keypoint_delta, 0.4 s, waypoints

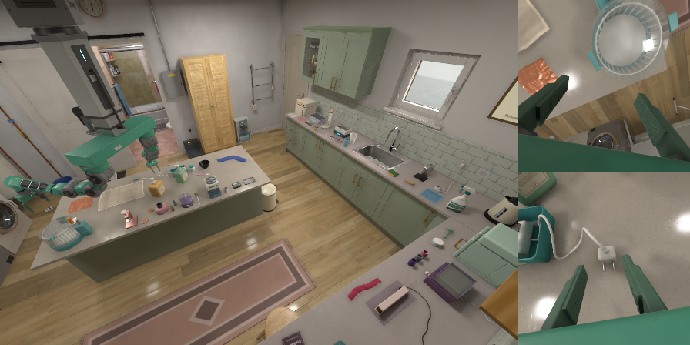R -1236 1364 1762, 46 76 -46, -71 0 -71, 52. L -1736 1070 1008, 0 100 0, -25 0 -97, 104. Base. Camera 2287, -2 63 78, 100 4 0

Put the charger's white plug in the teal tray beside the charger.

R522557480502487475493487485 L500500500500500500500500500 B500500500
